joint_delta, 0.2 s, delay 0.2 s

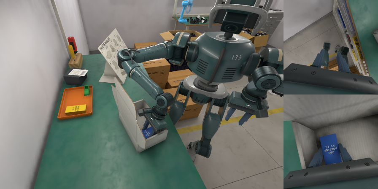R joints 88 43 -102 111 -116 83 -73, 473 -203 29, 28 -20 -94, -57 -82 0, 49. L joints 100 41 -83 123 -75 97 -96, 341 124 184, -1 0 -100, 0 -100 0, 40. Torso joints 329. Base. Camera 846 -71 632, -68 -32 -66, -45 89 3

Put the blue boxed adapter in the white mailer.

R500500500500500500500515 B500500500
